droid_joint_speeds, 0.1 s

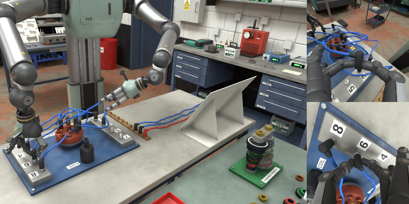R joints 85 45 -123 60 -58 17 -115, 565 -460 80, -6 4 -100, -71 -71 2, 10, tips 0 -15 144, 23 89 140, 0 13 146, -23 78 145. L joints 71 12 -92 61 -61 46 106, 475 -108 200, -52 -70 -48, -80 59 0, 9, tips 0 16 129, 23 -78 145, 0 -11 131, -23 -78 145. Torso joints 913. Base. Camera 1455 -568 672, -74 53 -41, 56 82 6

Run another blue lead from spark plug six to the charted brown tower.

[-0.01, -0.01, 0.00, -0.03, 0.00, 0.02, -0.01, 0.91, 0.000, 0.000, 0.000, 0.000, 0.000, 0.000, 0.000, 0.000, 0.000, 0.000, 0.000, 0.000, 0.00, -0.01, -0.01, -0.02, 0.00, 0.01, 0.00, 1.00, 0.000, 0.000, 0.000, 0.000, 0.000, 0.000, 0.000, 0.000, 0.000, 0.000, 0.000, 0.000, 0.000, 0.000, 0.000, 0.00]
